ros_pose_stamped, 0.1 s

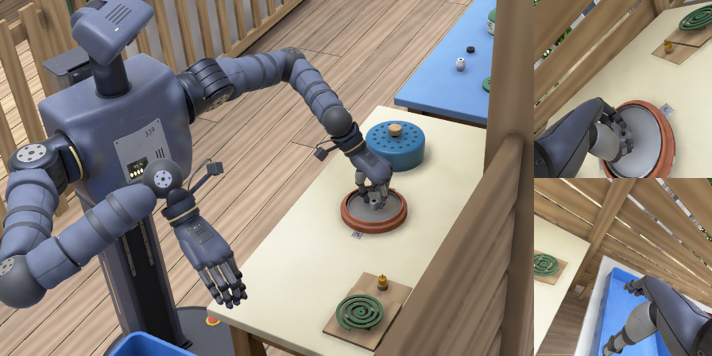R 534 -113 255, 0 0 -100, 100 0 0, 96, tips 15 -12 123, 21 106 124, 4 106 125, -13 107 122, -28 104 102. L 409 430 38, 0 0 -100, -98 -21 0, 13, tips 15 -28 124, 15 -66 125, 6 -45 62, -10 -43 56, -22 -42 51. Base. Camera 1453 -654 1290, -64 47 -61, 65 75 -11
right_pose: {position: {x: 0.5341, y: -0.1127, z: 0.2550}, orientation: {x: -0.707, y: -0.707, z: 0.000, w: 0.000}}
right_gripper: {position: 0.0960}
right_thumb: {thumb_x: 0.0150, thumb_y: -0.0120, thumb_z: 0.1231}
right_index: {index_x: 0.0211, index_y: 0.1056, index_z: 0.1242}
right_middle: {middle_x: 0.0040, middle_y: 0.1063, middle_z: 0.1253}
right_ring: {ring_x: -0.0125, ring_y: 0.1067, ring_z: 0.1216}
right_little: {little_x: -0.0281, little_y: 0.1044, little_z: 0.1022}
left_pose: {position: {x: 0.4092, y: 0.4298, z: 0.0379}, orientation: {x: 0.777, y: -0.629, z: 0.000, w: 0.001}}
left_gripper: {position: 0.0128}
left_thumb: {thumb_x: 0.0149, thumb_y: -0.0277, thumb_z: 0.1242}
left_index: {index_x: 0.0152, index_y: -0.0662, index_z: 0.1254}
left_middle: {middle_x: 0.0065, middle_y: -0.0448, middle_z: 0.0624}
left_ring: {ring_x: -0.0104, ring_y: -0.0432, ring_z: 0.0556}
left_little: {little_x: -0.0219, little_y: -0.0416, little_z: 0.0507}
base: {forward: 0.0000, left: 0.0000, turn_left: 0.000}

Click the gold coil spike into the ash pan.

right_pose: {position: {x: 0.5340, y: -0.1127, z: 0.2551}, orientation: {x: -0.707, y: -0.707, z: 0.000, w: 0.000}}
left_pose: {position: {x: 0.4102, y: 0.4281, z: 0.0567}, orientation: {x: 0.774, y: -0.633, z: 0.000, w: 0.001}}
left_gripper: {position: 0.0181}
left_thumb: {thumb_x: 0.0149, thumb_y: -0.0239, thumb_z: 0.1242}
left_index: {index_x: 0.0152, index_y: -0.0699, index_z: 0.1254}
left_middle: {middle_x: 0.0065, middle_y: -0.0438, middle_z: 0.0684}
left_ring: {ring_x: -0.0104, ring_y: -0.0412, ring_z: 0.0596}
left_little: {little_x: -0.0219, little_y: -0.0406, little_z: 0.0537}
base: {forward: 0.0001, left: 0.0000, turn_left: 0.000}
